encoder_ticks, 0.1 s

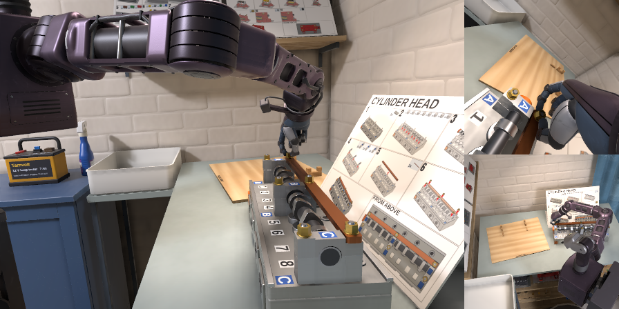R joints 63 83 -75 88 114 -50 -48, 454 -404 131, 0 0 -100, 76 65 0, 1, tips 7 29 90, 21 48 92, 5 37 59, -8 35 53, -19 34 47. Torso joints 694. Base. Camera -168 -767 294, 73 65 -21, 65 -76 -5
2769,2992,1197,3046,3346,1474,1501,1,7,29,90,21,48,92,5,37,59,-8,35,53,-19,34,47,694,0,0,2048

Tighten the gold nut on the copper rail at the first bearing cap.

2769,2992,1197,3044,3346,1474,1500,0,12,34,88,19,43,90,5,37,58,-8,35,52,-18,34,48,694,0,0,2048
